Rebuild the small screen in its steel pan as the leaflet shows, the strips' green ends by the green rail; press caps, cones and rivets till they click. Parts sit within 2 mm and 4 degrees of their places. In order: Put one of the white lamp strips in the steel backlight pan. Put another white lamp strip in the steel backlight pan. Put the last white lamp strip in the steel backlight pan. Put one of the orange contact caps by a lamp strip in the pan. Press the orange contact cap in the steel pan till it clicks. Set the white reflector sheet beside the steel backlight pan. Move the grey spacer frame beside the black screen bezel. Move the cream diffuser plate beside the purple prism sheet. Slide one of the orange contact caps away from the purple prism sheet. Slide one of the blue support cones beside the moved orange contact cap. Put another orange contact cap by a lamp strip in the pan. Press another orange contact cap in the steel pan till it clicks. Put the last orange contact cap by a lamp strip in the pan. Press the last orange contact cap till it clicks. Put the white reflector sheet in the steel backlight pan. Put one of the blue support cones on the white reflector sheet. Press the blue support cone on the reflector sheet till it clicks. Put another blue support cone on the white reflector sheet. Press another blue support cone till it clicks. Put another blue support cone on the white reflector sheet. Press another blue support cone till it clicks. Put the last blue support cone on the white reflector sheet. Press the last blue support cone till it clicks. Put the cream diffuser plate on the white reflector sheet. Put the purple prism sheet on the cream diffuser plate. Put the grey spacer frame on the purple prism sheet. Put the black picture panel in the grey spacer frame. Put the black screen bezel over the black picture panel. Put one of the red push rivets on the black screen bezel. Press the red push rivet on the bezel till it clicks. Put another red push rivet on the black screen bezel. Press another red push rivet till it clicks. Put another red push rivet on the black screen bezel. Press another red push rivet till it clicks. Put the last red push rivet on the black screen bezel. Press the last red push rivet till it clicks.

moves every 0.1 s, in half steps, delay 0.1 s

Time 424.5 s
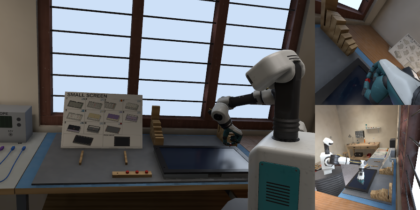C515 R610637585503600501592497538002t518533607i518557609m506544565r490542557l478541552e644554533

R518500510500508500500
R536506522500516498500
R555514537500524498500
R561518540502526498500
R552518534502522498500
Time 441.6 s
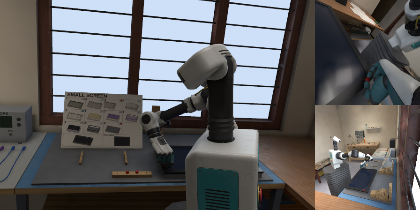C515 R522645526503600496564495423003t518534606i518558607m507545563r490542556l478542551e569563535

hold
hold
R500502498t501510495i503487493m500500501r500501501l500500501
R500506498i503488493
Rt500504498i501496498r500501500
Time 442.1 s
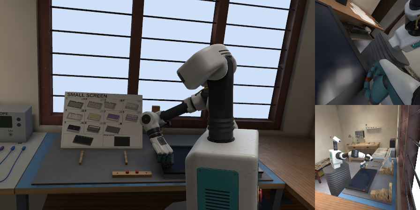C515 R522645526503600496564495423003t518534606i518558607m507545563r490542556l478542551e569563535

Rt500499500i498501500m500500499r500499499l500500499
Rt501496501i495504500m500500499r500499499
hold
Rt501498500
R501494496t500501500i500501500m500499503r500499502l501499502
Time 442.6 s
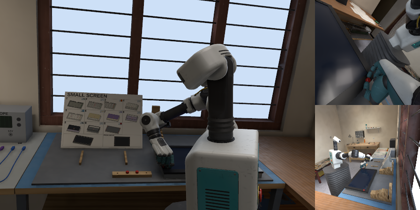C515 R522646527503600496564495423007t518531606i518561608m507545563r490542556l478542551e568563535

R501484496t500501500i500501500m500499506r500499503l501497503
R501476496r500499507l500499504
R501480496m500500506l500499503
Rm500500506l501500505
Rr500500502
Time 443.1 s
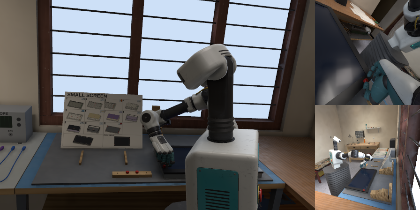C515 R522644526503600496564495423007t518531606i518562608m507544568r490540561l478540554e570563535

Rt500505500i501495500m500500503r500500503l501500504
hold
Ri500495500r500500502
Ri500495500
Ri500495500
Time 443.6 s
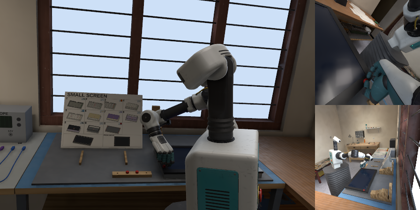C515 R522643526503600496564495423000t518536606i519558608m507544574r490540566l479539560e570563535

Rt500501500i501495500
Rt500500499i501498499
Rt501507496i502493496m500500498r500500498l500500498
Rt502514492i503487491m500500497r500500497l500500497
R501504496t502518489i503484488m500500497r500500497l501500497
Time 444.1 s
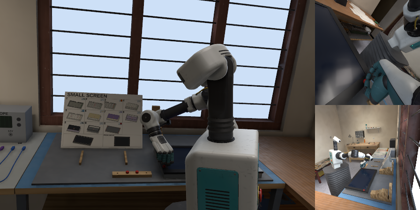C515 R522643526503600496564495423000t518537606i520552607m507544574r490540566l479539560e570563535

R501512496t502514492i502488492m500500497r500500497l501501497
R500514498t501509495i501492495m500500497r500500497
R500512498i502491495m500500497r500500497l500500498
R502516498t502516491i503486491m500500497r500500497l500500498
R502516498t503518490i503484490m500500497l500500498
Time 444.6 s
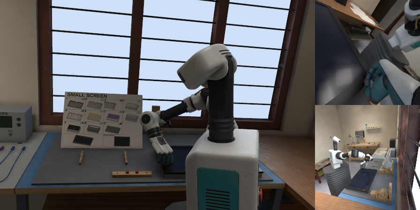C515 R522645526503600496564495423000t518540604i520550605m507544568r490540561l479540555e568562535

Rt503518490m500500497r500501497l500501498
Rm500500497l500501498
Rm500500497
Rm500501498r500501499l500501499
Rl500501499
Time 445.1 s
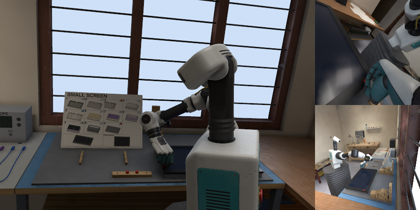C515 R522645526503600496564495423000t518540604i520550605m507544564r490541557l478541552e569562535

R500510498r499501499
R500500498r499501499
R500488498t503515491i503487491m500500501r500501500
R500476498t501505498i500498497m500500502r500498502l500500502
R493470494500504500500t500494501i498511500m500500506r500499505l501497505
R477474491502512500500t500489501i498515501m500499506r500498509l501497507
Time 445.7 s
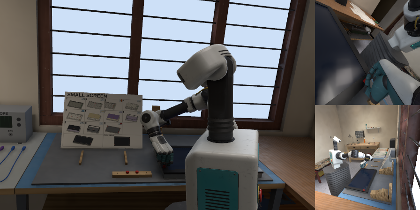C515 R522643526503600496564495423000t518540605i520550606m507545564r490542557l478542551e570563535

R458488487502522500500t500489502i498513502
R440500485504530501500m499500503l500500504
R430508482504536501500t500498500m499500505
R424510481503540503500
R426512482503540503500
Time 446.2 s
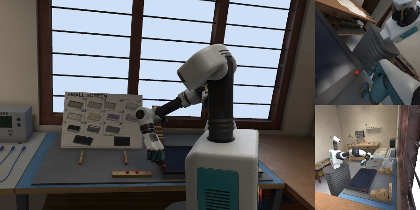C515 R511641524502600498548497412010t518529607i517565608m506544571r490540566l479539559e560555533

R428512482503538505500m500500501
R438516484503532505500
R454520488502524502500
R471516492502516502500
R489506495
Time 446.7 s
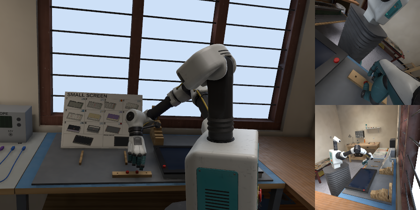C515 R494646520501600500520500402010t518529606i517566608m506544574r490540566l479539560e547552530

hold
hold
hold
hold
R501510496
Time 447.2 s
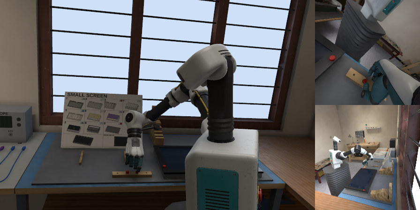C515 R493647520500600500517500402010t518529606i517566608m506544574r490540566l479539560e546553530

R501520494
R501524496
R500520498
R500510498
hold
